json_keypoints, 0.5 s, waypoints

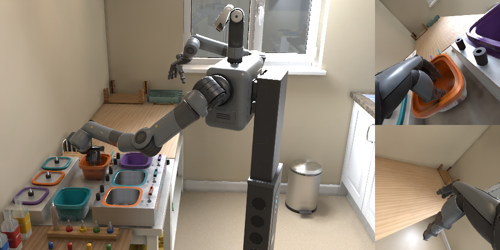R 500 -446 1199, 1 0 -100, 88 -48 1, 96, tips 17 -13 122, 29 106 123, 6 107 125, -18 107 121. L 649 168 916, 3 -10 -99, -35 93 -10, 32, tips 17 -23 124, 26 -71 124, 6 -71 124, -13 -40 67. Base. Camera -369 1534 1767, 35 -86 -36, -93 -38 1
{"right": {"points": [498.9, -446.1, 1319.2, 449.0, -418.1, 1198.9, 550.6, -474.1, 1199.6], "thumb": [16.9, -12.7, 121.9], "index": [29.1, 106.0, 123.5], "middle": [5.6, 107.0, 124.6], "ring": [-18.0, 106.8, 121.1]}, "left": {"points": [645.2, 179.8, 1035.4, 640.0, 192.1, 913.4, 658.1, 143.7, 918.8], "thumb": [16.6, -22.6, 123.8], "index": [25.7, -70.9, 124.4], "middle": [5.6, -71.0, 124.3], "ring": [-13.1, -40.2, 66.5]}, "base": [0.0, 0.0, 0.000]}

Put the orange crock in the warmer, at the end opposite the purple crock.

{"right": {"points": [498.5, -445.9, 1319.5, 448.6, -417.9, 1199.1, 550.2, -473.9, 1199.9], "thumb": [16.8, -12.7, 121.9]}, "left": {"points": [645.1, 179.6, 1032.8, 638.1, 197.1, 910.2, 660.0, 138.8, 916.6], "thumb": [16.6, -14.6, 123.8], "index": [26.7, -78.9, 124.4], "middle": [5.6, -79.0, 124.3], "ring": [-13.1, -40.3, 66.4]}, "base": [0.1, 0.0, 0.000]}
